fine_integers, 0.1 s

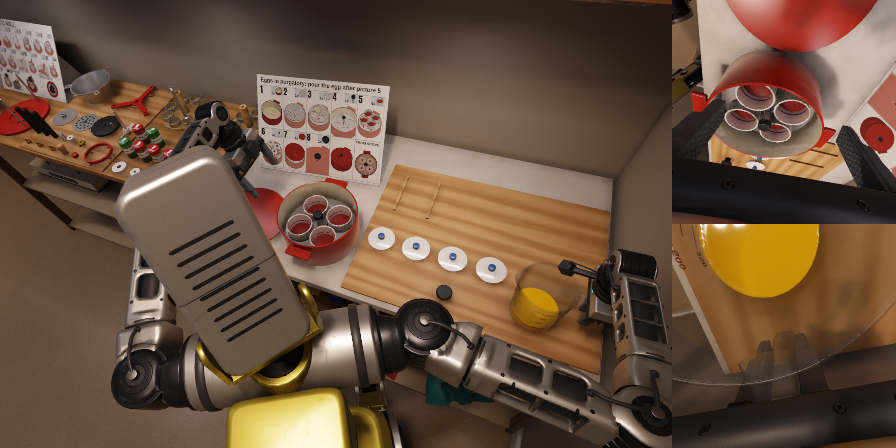R 122 -619 76, 0 0 -100, 87 -50 0, 22. L 585 63 199, -16 -34 -93, 91 -42 0, 110. Base. Camera -163 -129 964, 59 2 -81, -12 -99 -12
12185,-61929,7646,-27194,-15695,-21,2191,58515,6317,19939,24451,15540,-4721,11000,0,0,0

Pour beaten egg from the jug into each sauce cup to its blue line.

12579,-61796,10846,-27192,-15853,40,25,58514,6319,19937,24451,15540,-4722,11000,-1,1,3
